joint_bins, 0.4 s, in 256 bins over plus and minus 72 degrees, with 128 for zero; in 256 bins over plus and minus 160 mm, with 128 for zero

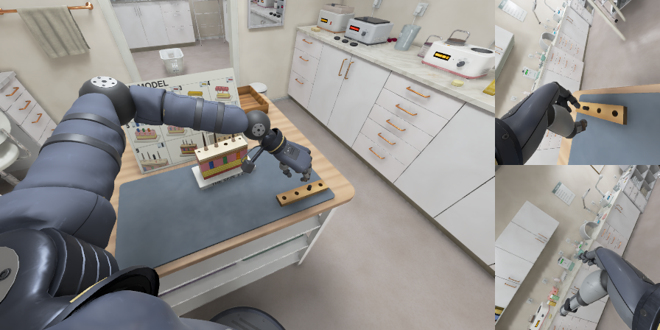R joints 63 103 -16 143 -137 101 -16, 375 -474 523, 98 -20 0, -20 -97 -11, 96, tips 15 -12 123, 21 106 124, 4 106 125, -13 107 122, -28 104 102. L joints 96 42 -109 103 108 -30 -50, 531 56 104, 32 -11 -94, 7 99 -9, 15, tips 15 -26 124, 15 -68 125, 7 -44 74, -10 -41 66, -21 -39 59. Torso joints 697. Base. Head 25 47. Camera 123 34 559, 62 29 -73, 42 -91 0

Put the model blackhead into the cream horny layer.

128 128 128 128 128 128 128 255 128 128 128 128 128 128 128 128 128 128 128 128 128 128 128 118 117 137 115 131 122 98 41 128 128 128 128 128 128 128 128 128 128 128 128 128 128 128 128 128 128 128 128 128
